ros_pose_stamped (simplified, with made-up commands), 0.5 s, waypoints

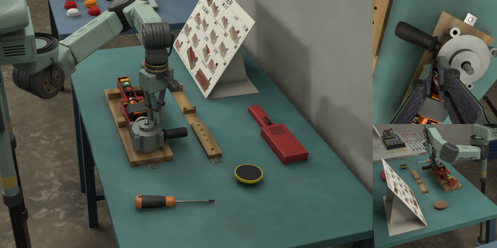R 529 -174 103, 0 0 -100, -91 -41 0, 8. Base. Camera 178 -1494 974, 26 79 -55, 95 -30 3
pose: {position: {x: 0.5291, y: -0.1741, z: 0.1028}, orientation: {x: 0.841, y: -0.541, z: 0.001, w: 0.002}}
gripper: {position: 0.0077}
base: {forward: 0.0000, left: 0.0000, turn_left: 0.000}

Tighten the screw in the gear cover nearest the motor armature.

pose: {position: {x: 0.5325, y: -0.1695, z: 0.1027}, orientation: {x: 0.989, y: -0.150, z: 0.000, w: 0.001}}
gripper: {position: 0.0227}
